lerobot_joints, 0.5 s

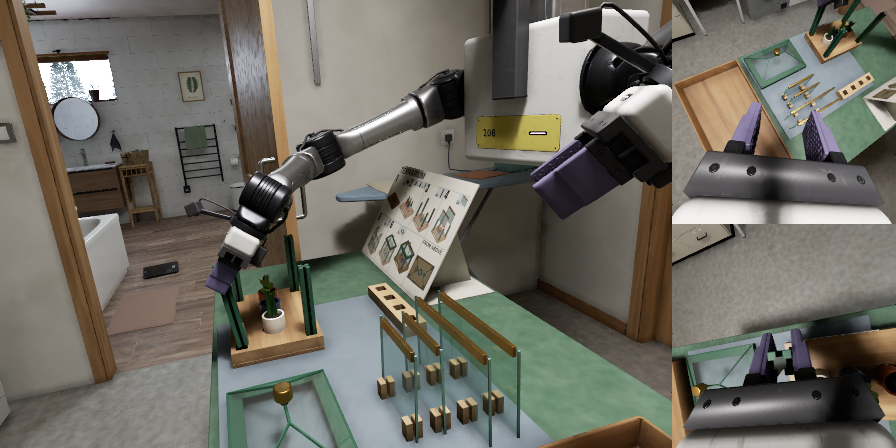R joints 71 19 -82 71 -141 66 77, 716 -97 172, 61 -4 -79, -24 -96 -14, 20. L joints -14 121 -6 116 -9 23 -78, 475 373 362, 50 -59 -64, -77 -64 -1, 53. Torso joints 421. Camera 827 622 450, -43 -87 -26, -88 46 -9
{"right_j1.pos": 70.6, "right_j2.pos": 18.8, "right_j3.pos": -81.7, "right_j4.pos": 70.9, "right_j5.pos": -141.1, "right_j6.pos": 65.9, "right_j7.pos": 76.8, "right_grip.pos": 21, "left_j1.pos": -14.4, "left_j2.pos": 120.7, "left_j3.pos": -6.3, "left_j4.pos": 116.4, "left_j5.pos": -8.6, "left_j6.pos": 23.3, "left_j7.pos": -77.7, "left_grip.pos": 56, "t1.pos": 420.9}

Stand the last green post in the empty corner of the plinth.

{"right_j1.pos": 70.1, "right_j2.pos": 18.9, "right_j3.pos": -81.7, "right_j4.pos": 69.7, "right_j5.pos": -141.2, "right_j6.pos": 64.6, "right_j7.pos": 76.1, "right_grip.pos": 0, "left_j1.pos": -14.4, "left_j2.pos": 120.7, "left_j3.pos": -6.2, "left_j4.pos": 116.4, "left_j5.pos": -8.6, "left_j6.pos": 23.3, "left_j7.pos": -77.7, "left_grip.pos": 56, "t1.pos": 420.9}
